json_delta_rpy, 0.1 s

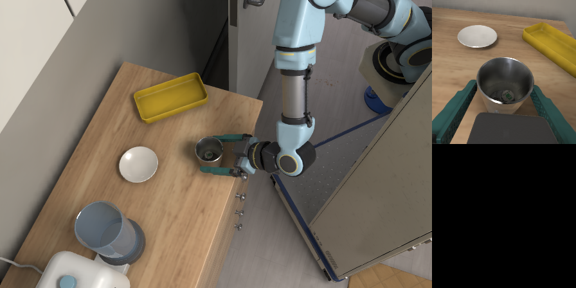R 731 -125 54, 60 -59 -54, -70 -71 0, 80. Camera 866 265 992, -15 -40 -91, -90 43 -3

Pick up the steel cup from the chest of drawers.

{"arm": {"position": {"x": 1.4, "y": -1.4, "z": -1.3}, "rotation": {"roll": -0.2, "pitch": -0.2, "yaw": 0.0}, "grip": 0.50}}
